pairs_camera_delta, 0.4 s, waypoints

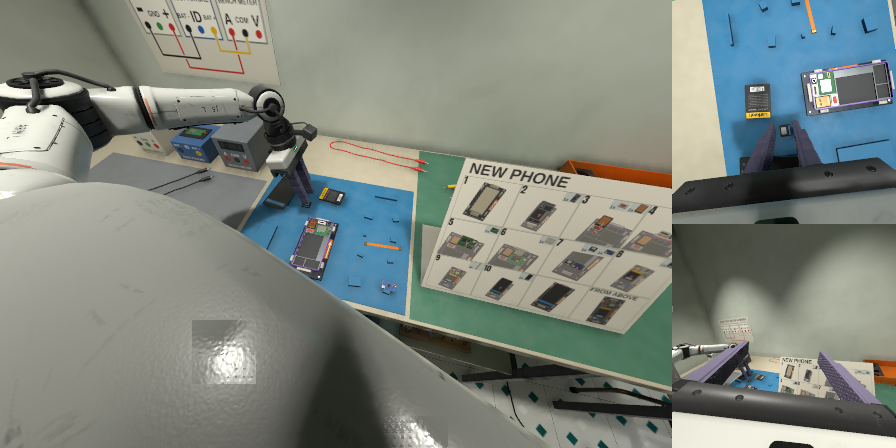R 369 59 22, -20 -74 64, 94 5 35, 128. L -84 -86 655, 23 63 74, -26 78 -58, 31. Base. Head 35 53. Camera 523, 0 -60 -80

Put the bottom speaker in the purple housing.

R: position x=+0 y=+0 z=+0 | L: position x=-1 y=+19 z=+25 rotation rx=+0.2 ry=+0.0 rz=-0.1 | base forward=+0 left=+0 turn_left=+0.0 | head pan=-0.1 tilt=+0.0
